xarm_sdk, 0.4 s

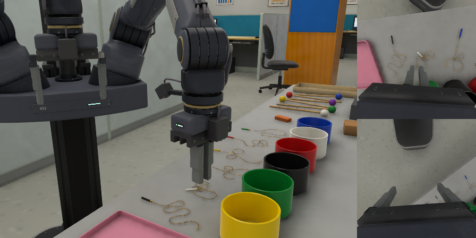R 445 -3 174, 0 0 -100, 0 100 0, 110. L 631 202 49, 0 0 -100, -44 90 0, 12. Camera 1129 -16 320, -90 32 -29, 33 94 -1
right.set_servo_cartesian([445.5, -2.9, 173.7, -179.9, -0.1, -180.0])
right.set_gripper_position(850)
left.set_servo_cartesian([631.3, 202.2, 48.9, -179.9, 0.1, -153.7])
left.set_gripper_position(90)

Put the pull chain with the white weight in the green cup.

right.set_servo_cartesian([445.5, -2.7, 173.7, -180.0, -0.1, -180.0])
left.set_servo_cartesian([630.9, 203.0, 41.7, -179.9, 0.1, -153.2])
